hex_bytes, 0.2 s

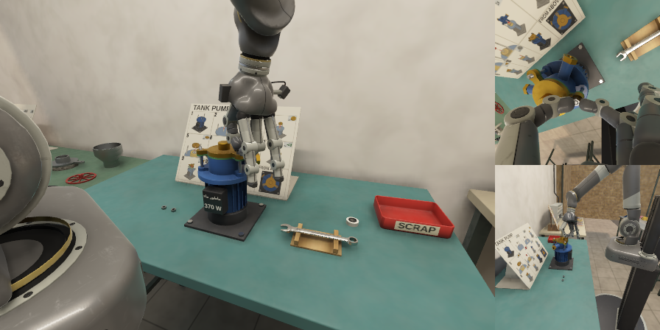R -20 169 525, -18 97 19, 49 26 -83, 6, tips 0 -17 158, 30 111 168, 0 13 159, -30 106 170. Camera 371, -1 36 93, 100 2 0

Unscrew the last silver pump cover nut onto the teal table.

8077FE8017E87FB33BFFF8008008008007988428007F17F38007C3817
